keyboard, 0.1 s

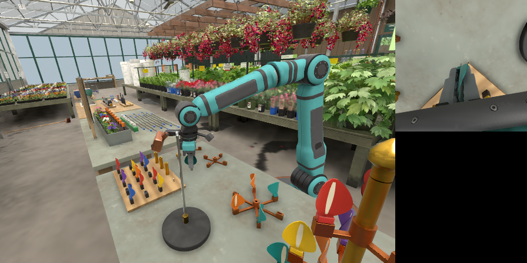R -48 394 665, 0 100 5, -3 5 -100, 9. Base. Camera 509, -2 35 94, 100 5 0

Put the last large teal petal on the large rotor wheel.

> d24 f5 s11 e8 x9
